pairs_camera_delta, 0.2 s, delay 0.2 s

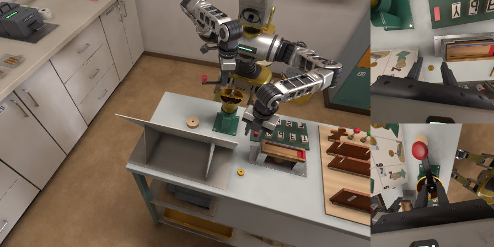R 153 -171 892, 2 63 78, 0 -78 63, 22. L 262 45 849, 2 63 78, 83 43 -36, 46. Base. Camera 1713, -2 -63 -78

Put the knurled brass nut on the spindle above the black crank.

R: position x=+38 y=-5 z=-33 rotation rx=+0.4 ry=+10.4 rz=+13.0 grip=-22 | L: position x=-24 y=+82 z=-7 rotation rx=-4.4 ry=+18.7 rz=+33.9 | base forward=+0 left=+0 turn_left=+0.0
